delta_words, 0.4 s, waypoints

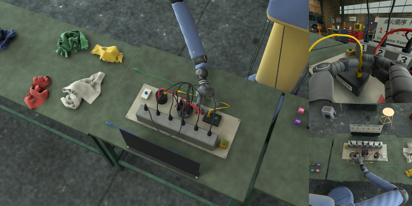R 163 1682 809, 9 13 -99, -99 -6 -10, 4, tips 0 -15 158, 15 13 160, -15 12 160. Base. Camera 2623, -8 88 47, 100 9 0

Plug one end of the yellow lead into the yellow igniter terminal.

R right 1 down 3 away 2 close 4t500506497i500496498m500496497 B500500500
